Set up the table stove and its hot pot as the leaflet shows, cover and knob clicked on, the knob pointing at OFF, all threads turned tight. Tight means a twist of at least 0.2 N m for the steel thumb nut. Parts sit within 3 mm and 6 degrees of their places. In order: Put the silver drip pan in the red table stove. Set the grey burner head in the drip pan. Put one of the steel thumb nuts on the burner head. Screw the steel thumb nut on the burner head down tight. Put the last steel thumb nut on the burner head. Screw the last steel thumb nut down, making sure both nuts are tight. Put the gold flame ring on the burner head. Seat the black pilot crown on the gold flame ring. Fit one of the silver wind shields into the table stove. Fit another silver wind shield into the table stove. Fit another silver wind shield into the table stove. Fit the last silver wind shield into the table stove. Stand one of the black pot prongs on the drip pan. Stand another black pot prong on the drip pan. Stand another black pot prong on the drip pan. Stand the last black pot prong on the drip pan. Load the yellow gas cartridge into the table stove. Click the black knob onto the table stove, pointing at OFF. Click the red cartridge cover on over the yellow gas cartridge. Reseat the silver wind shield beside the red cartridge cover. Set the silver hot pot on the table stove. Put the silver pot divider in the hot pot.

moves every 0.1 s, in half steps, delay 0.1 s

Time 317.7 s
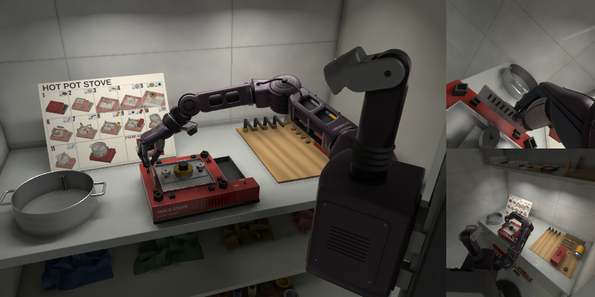C529 R453639477483598492407481469000t513536603i520545605m505545605r491536547l482536543e547591488

hold
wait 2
Rt505534478i494478487m498481488
hold
hold
R499502498498498501500
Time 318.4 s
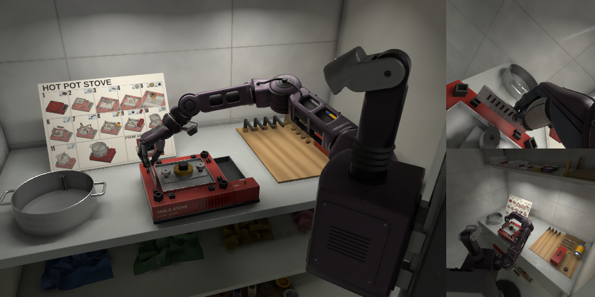C529 R453639476483598492407481469000t513536603i520544605m506545605r491536547l482536543e547591488

R497508499
R498510501
R499506498498500501500
R501502497
hold
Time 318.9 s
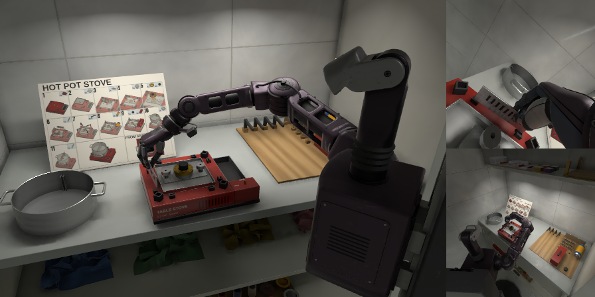C529 R452641477483598490407480468000t512536603i521544605m506545605r491536547l482536543e547593488

hold
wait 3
R502498496500504500500
R502498496502508499500
R503498498503510501500
R504498495503510501500
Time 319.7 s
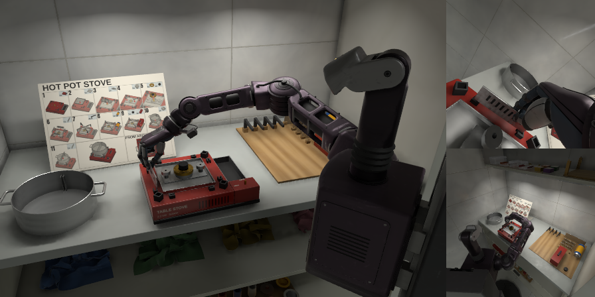C529 R453641477482598491406481471000t512536603i521544605m506545605r491536547l482536543e547592488

R502500496t506534478i493479488m498480487
R499500498
R497504499
R496502498
R498502497
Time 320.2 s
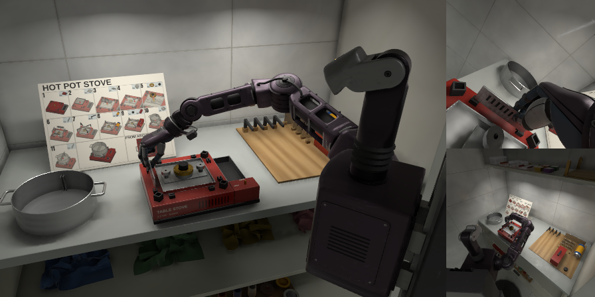C529 R453642477482598493405481475000t512536603i521544605m505545605r491536547l482536543e547591488

R499502498
R501504497
R502506496
R503510498
R503510498
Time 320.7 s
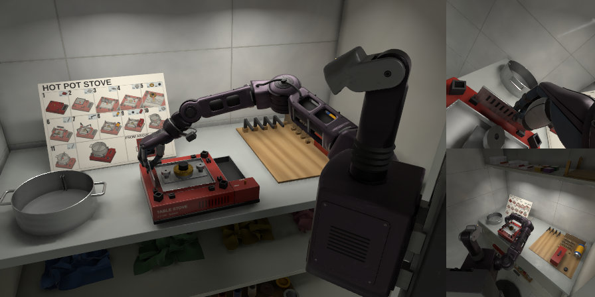C529 R452643476482598493405481475000t512536603i521544605m505545605r491536547l482536543e547592488

R501506497
R501502497
hold
hold
hold
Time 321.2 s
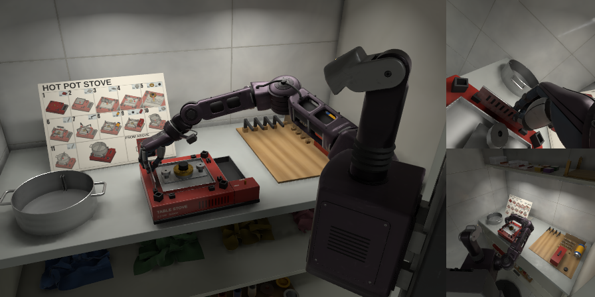C529 R453644477482598493405480475000t512536603i521544605m505545605r491536547l482536543e547592488

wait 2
Rt505528485i494482491m499484490
Rt504520490i496486493m499487493
Rt503516493i496488494m499490494
Rt503513495i498489495m499491495
Rt503511496i501490496m499492496
Rt503511496i499493497m501494497
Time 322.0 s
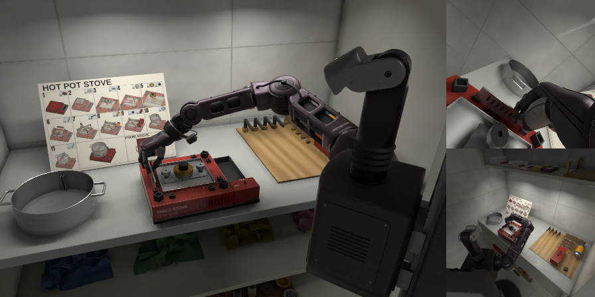C529 R453644477482598493405480475000t512534604i520543605m504545605r491536547l482536543e547592488

Rt502510497i498495498m501495498
Rt502509497
Rt501507498i499496498m499496498
Rt500502499i500499499m499499499
Rt500499500i500501500m500501500
Rt500497500i500503500m500503500
Rt500495500i500505500m500505500
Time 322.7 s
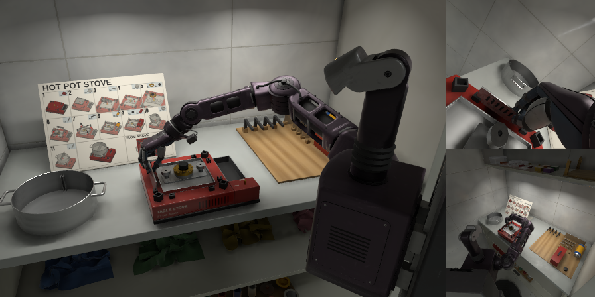C529 R453644477482598493405481475001t512532604i520545605m505546605r491536547l482536543e547592488

Rt500495500i500507500m500505500r500498502l500499503
Rt500497500i500505500r501497503
R501498497r500499505l500499503
Rr500500503
Rr500500502l501498503
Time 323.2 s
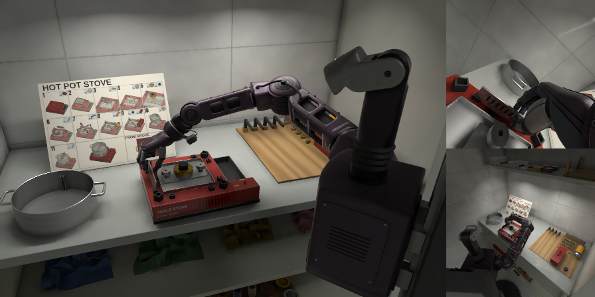C529 R453644477482598493405481475012t512527604i520551605m505551605r492534550l481534546e547592488

Rr500500502
hold
Rr500500502l500500502
R501498497502498499500t500505500i500496500m500495500r500500502
R500498496504490495500
R497498495507484492500t500505500m500495500
R498498497505488493500t500505500i500496500m500495500
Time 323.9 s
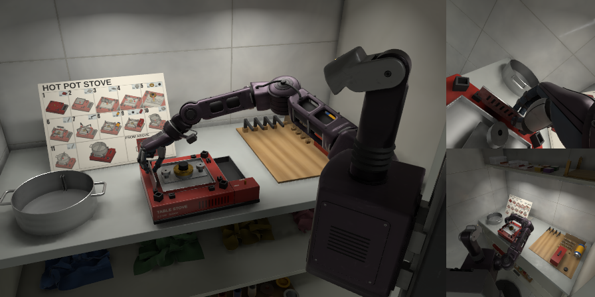C529 R453644476484599494406483470004t512531605i520548605m505547605r492534555l482533550e545593487

Rt500505500i500496500m500495500
R501498497502498499500t500500499i500496500m500499500
Rt500503499m500498499
Rt501508497i499499499m500497498l501500499
R501498497t501513496i499498498m500495497r500500497l501500498
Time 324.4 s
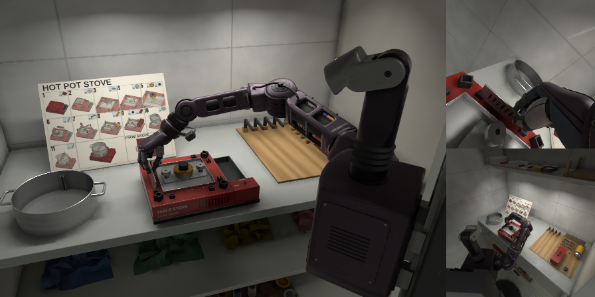C529 R452644476487599495407486466001t512531605i520545605m505545606r492534555l482533550e544594487

R501486497e500486496
R501472497t501510497i499496499l501500498
R501468497r500500498l501500498
R501476497m499494498r500500498
R500486500
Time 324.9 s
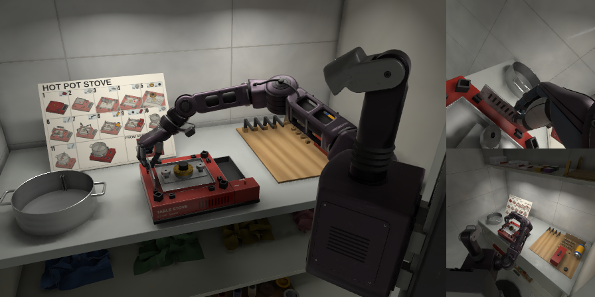C529 R452640476487599495407486466000t513534604i520546605m506545605r492534552l483533547e545591486

Rr500500498l500500498
hold
hold
Rr500501498l500501498
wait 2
R500504496499498498500
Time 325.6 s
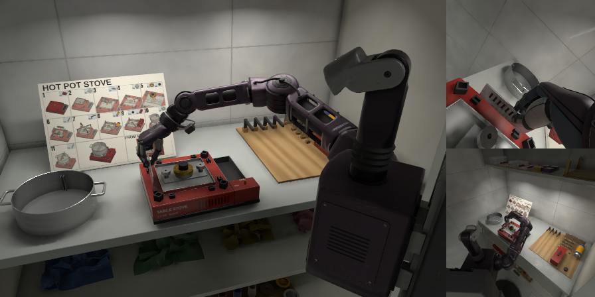C529 R452639477487599495407486466000t513534605i520546605m506545606r492534548l482534544e545590486

R500508496497494495500r500501499l500501499
R500510496497492495500
R501510497497492495500
hold
hold
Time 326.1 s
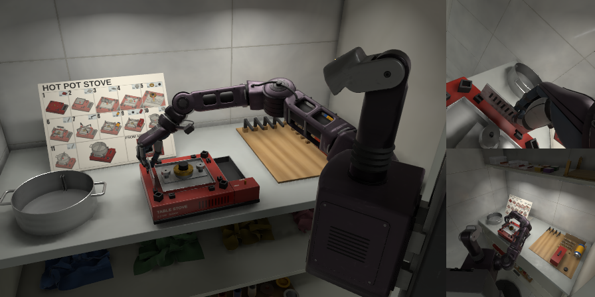C529 R452641476491599492408489462000t513534605i520546605m506545606r492535547l482535543e543593485

hold
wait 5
R499500498
R499502498
R499504498
R499502498
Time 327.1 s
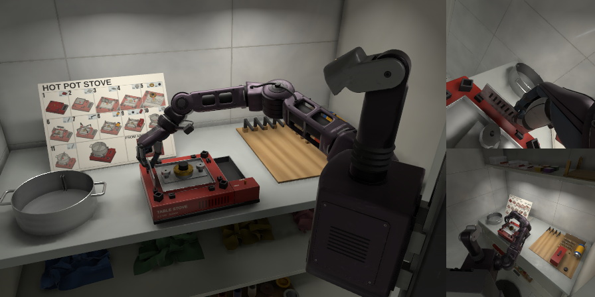C529 R452641476491599492408489461000t513534605i520546605m506545606r492535547l482535543e542594485

R498502497
R498502497
R501504497
R503506498
R503510498
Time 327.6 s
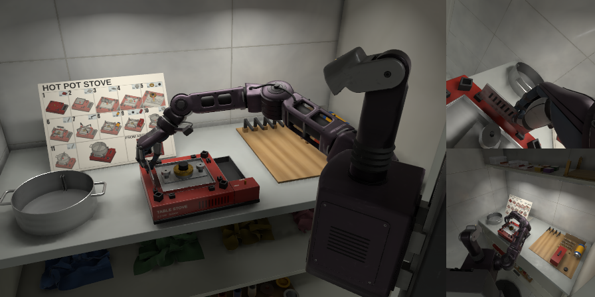C529 R452643476491599492408489461000t513534605i520546605m506545606r492535547l482535543e542595485

R502512499
R501508497
hold
hold
hold
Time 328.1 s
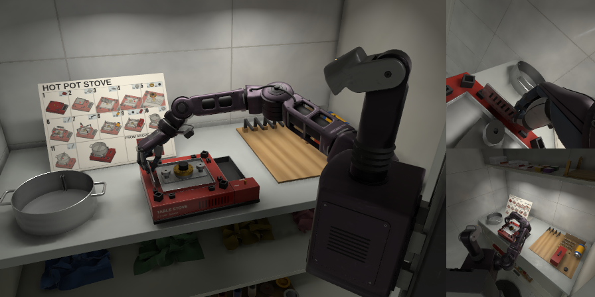C529 R452644476491599492408489461000t513534605i520546605m506545605r492536547l482535543e542596486

Rt500509497m499495497r499501500
hold
hold
R501500497
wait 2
Rt500504499i500498499m500497499
Rt501500500i500499500m500499500
Rt500498500i500502500m500502500
Rt500496500i500504500m500504500
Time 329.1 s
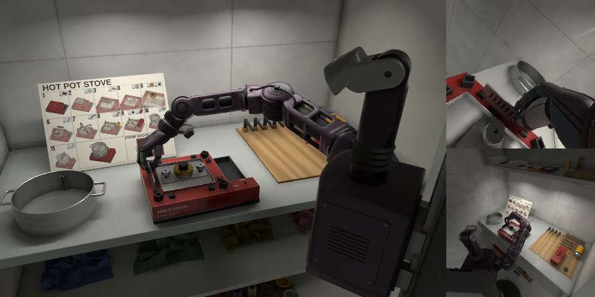C529 R452644476491599492408489461000t513532605i520546606m505545606r491536547l482535543e542596486

Rt500494500i500507500m500507500r500500501l500500501
Ri500505500m500506500r500499504l500498504
Rt500497500i500502500m500503500r500499503l500499504
Rr500498505l500499502
Rr500499504l501499502
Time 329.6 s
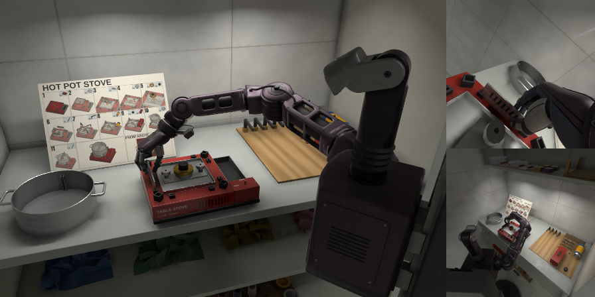C529 R452645476491599492408489461013t513527605i520552605m505552606r491535551l482533546e542596486

Rr500499504l501499503
Rr500500502
hold
Rr500500501l500500501
E492500
E469500
E436499
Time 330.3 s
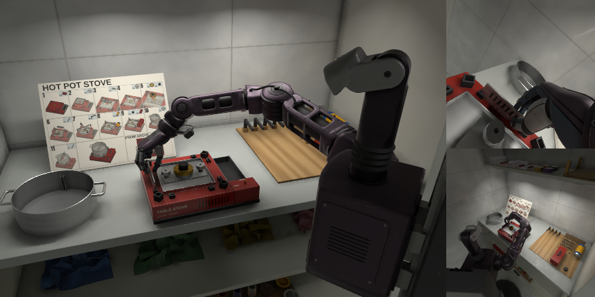C529 R452644476491599492408489461012t513527605i520552605m505552606r491534555l482532549e542596486

E403499
E381499
E376499
E388498
E417499
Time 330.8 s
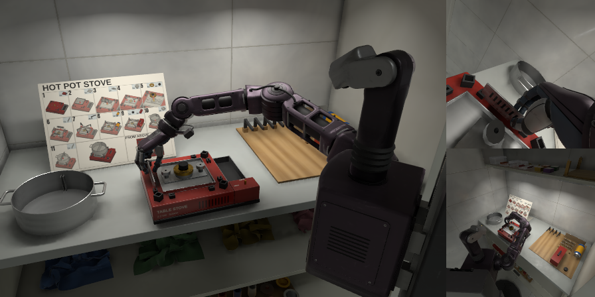C529 R452645476491599492408489461012t513527605i520552605m505552606r491534556l482532550e542596486

hold
hold
hold
hold
hold
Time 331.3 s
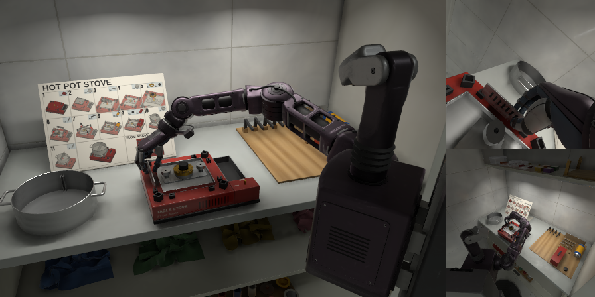C529 R452644476491599492408489461012t513527605i520552605m505552606r491534556l482532550e542596486

hold
hold
R501484498t500499500i500502500m500502500
R506470500
R527464514500508500500i500501500m500501500
R553468532501518498500e559460526
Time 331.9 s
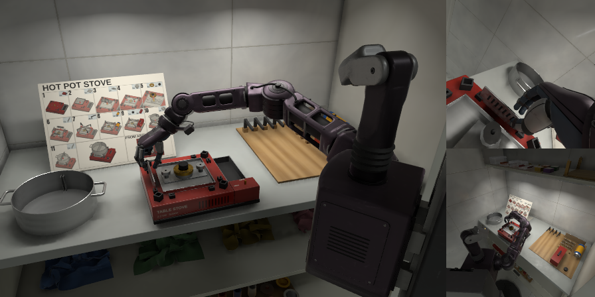C529 R453641477491599492408489462015t513526605i520553605m505553606r491534556l482532550e542594486

R584474554502528499500e590450535
R604482566502534501500e612456537
R613486570500536500500e622482538
R614488573501538498500e623504534
R614490575501538498500e623520528
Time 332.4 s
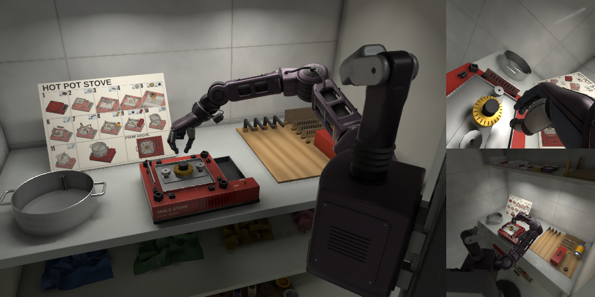C529 R477636493489599496401489488015t513526605i520553605m505553605r491534556l482532550e566585494

R614492575501538498500e621534521
R614494575501538498500
R614498575501538498500
R614502575502538499500e602548494
R616504575503540497500e595552488
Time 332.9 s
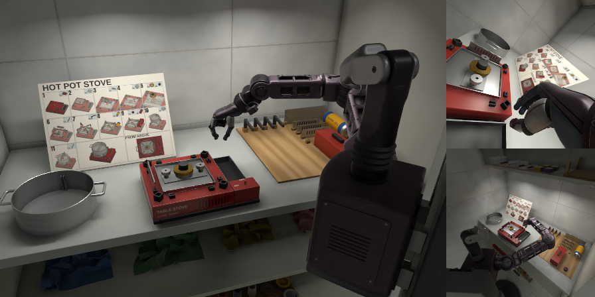C529 R506634512488599499403489522015t513526605i520553605m505553605r491534556l482532550e597593498

R616504575501540496500
R614506575501538496500
R613508577501538496500
R613508577501540496500
R615510577501540496500
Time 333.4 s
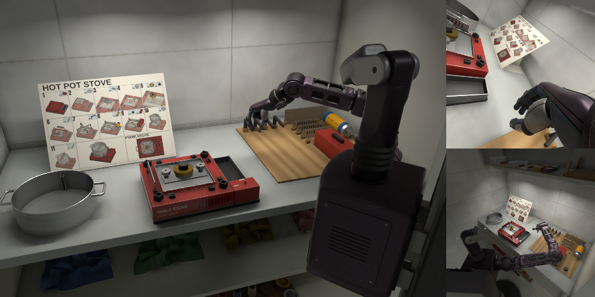C529 R538636534490599504418490556015t513526605i520553605m505553605r491534556l482532550e621609492

R615512577501538498500
R615516577501538498500
R613518577501540496500e530532477
R613522577501540496500e522528481
R612524574501538496500e514520487
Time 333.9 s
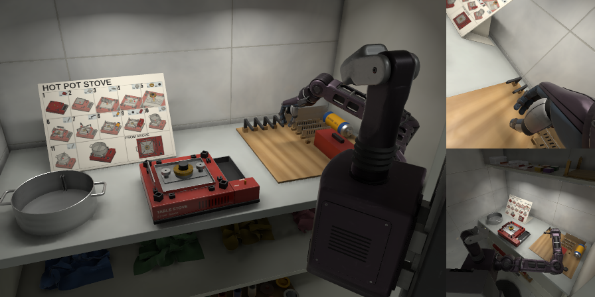C529 R567641554493599507442490581015t513526605i520553605m505553605r491534556l482532550e630618487

R610524574501536496500e509512492
R605522570501536496500
R589520559501532496500
R570516545501524496500
R547508530503516497500
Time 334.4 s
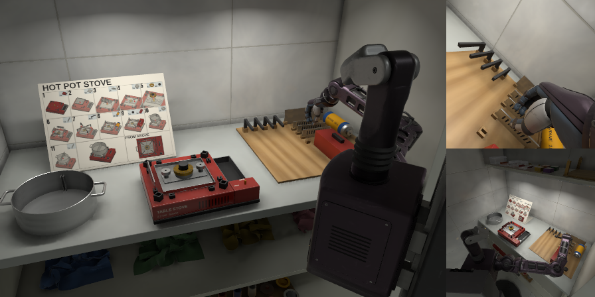C529 R592647570496600508466491594015t513526605i520553605m505553605r491534556l482532550e631619486

R530504519502510499500
R514502508
hold
hold
hold
hold
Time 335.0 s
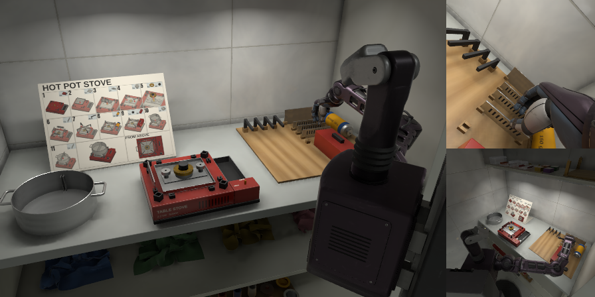C529 R596648573497600510470490595015t513526605i520553605m505553605r491534556l482532550e631618486

hold
R498498499
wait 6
R499510498
R499522498498502499500
R499534498
R498538499
R499534498
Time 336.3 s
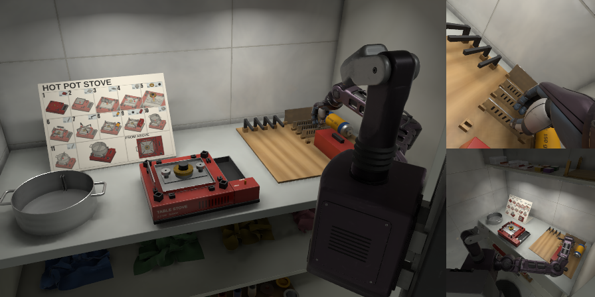C529 R596652573497600509471491595015t513526605i520553605m505553605r491534556l482532550e631618486

R499522498
R497510497
hold
hold
hold
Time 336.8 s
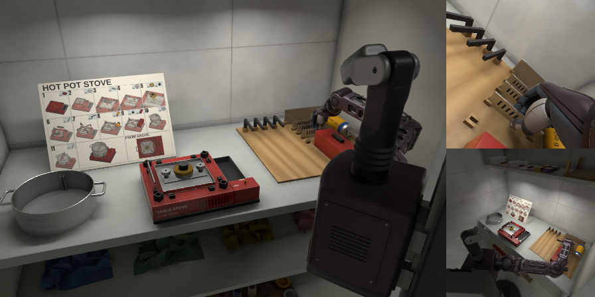C529 R595657573497600509471491595015t513526605i520553605m505553605r491534556l482532550e631619486

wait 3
R501498498499498502500t500507500i500495500m500494500
R500496500
Rt500507500i500494500m500494500
R499498498t500506500i500494500m500494500
Rt500505500i500494500m500494500
Rt500503499i500498499m500498499
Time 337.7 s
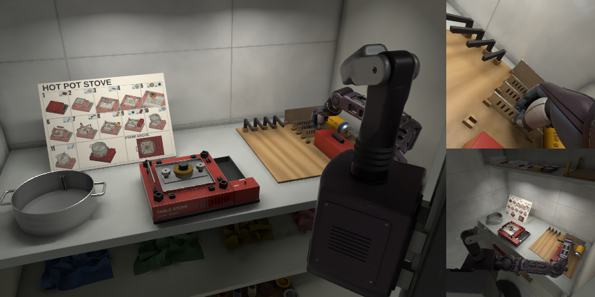C529 R595657573496600508470491595001t513533605i520547606m506546606r491534556l482532550e631619486

Rt501509496i499498498m499498497r500500499l500501499
R498498499t501512495i499497498m499497497r500500497l501500498
R498484499
R495470496i499495498m500494498l501501498
R481464492t501509497r500500498l501500498
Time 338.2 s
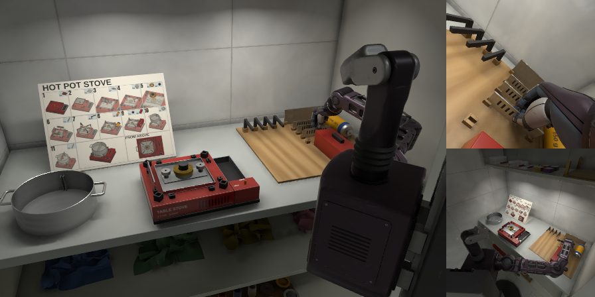C529 R596656573496600508470491595000t513535604i520546605m505546605r491534553l482533548e631619486

R460468488500498500500r500500498
R424472482r500500498l500500498
R391478474
R372482469r500500498l500500498
R369482464500498500500
